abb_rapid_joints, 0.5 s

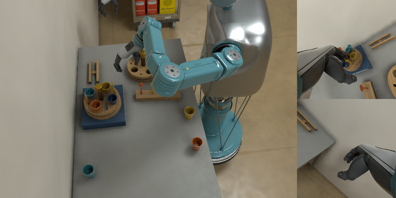R joints 87 38 -67 70 70 -65 10, 673 -255 137, -1 0 -100, 95 32 -1, 44, tips 15 17 125, 21 76 126, 5 76 125. L joints 121 43 -98 121 71 -98 104, 489 201 217, 1 1 -100, -87 -49 -1, 63, tips 15 -8 124, 21 -86 126, 4 -86 125. Torso joints 276. Base. Camera 273 1056 1170, 9 -58 -81, -99 -12 -2
T_ROB_R: MoveAbsJ [87.3,38.3,-67.3,69.5,69.7,-65.1,10.4], vmax, fine, tool0;
T_ROB_R: g_MoveTo 44.3;
T_ROB_R: Set_thumb [15.1,16.8,124.8];
T_ROB_R: Set_index [21.3,75.9,125.6];
T_ROB_R: Set_middle [4.6,76.2,125.3];
T_ROB_L: MoveAbsJ [121.0,43.0,-98.0,121.0,71.3,-98.3,103.5], vmax, fine, tool0;
T_ROB_L: g_MoveTo 63.1;
T_ROB_L: Set_thumb [14.6,-7.8,124.4];
T_ROB_L: Set_index [21.2,-86.3,125.6];
T_ROB_L: Set_middle [3.6,-85.6,125.0];
Set_torso [276.2];
Set_base [0.0,0.0,0.0];

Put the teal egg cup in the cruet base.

T_ROB_R: MoveAbsJ [87.2,38.3,-67.3,69.4,69.6,-65.0,10.4], vmax, fine, tool0;
T_ROB_R: g_MoveTo 44.6;
T_ROB_R: Set_thumb [15.2,16.9,124.8];
T_ROB_R: Set_index [21.3,76.0,125.6];
T_ROB_R: Set_middle [4.7,76.1,125.9];
T_ROB_L: MoveAbsJ [118.3,60.6,-102.2,119.3,63.3,-92.2,92.9], vmax, fine, tool0;
T_ROB_L: g_MoveTo 63.5;
T_ROB_L: Set_thumb [14.7,-7.6,124.4];
T_ROB_L: Set_index [21.2,-86.5,125.6];
T_ROB_L: Set_middle [3.6,-85.9,125.1];
Set_torso [277.2];
Set_base [-0.1,0.1,0.0];
